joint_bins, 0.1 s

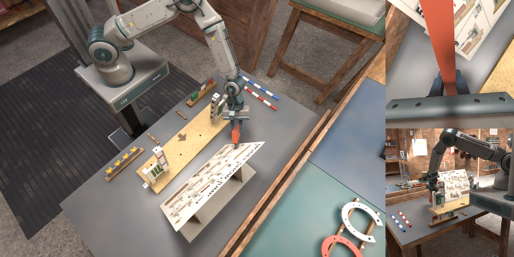R joints -53 61 -36 96 24 17 73, 632 210 862, 39 -21 -90, -80 -56 -22, 21. Torso joints 611. Base. Camera 813 -242 1686, -36 34 -87, 73 69 -3

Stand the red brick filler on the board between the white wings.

144 120 142 134 132 127 120 0 128 128 128 128
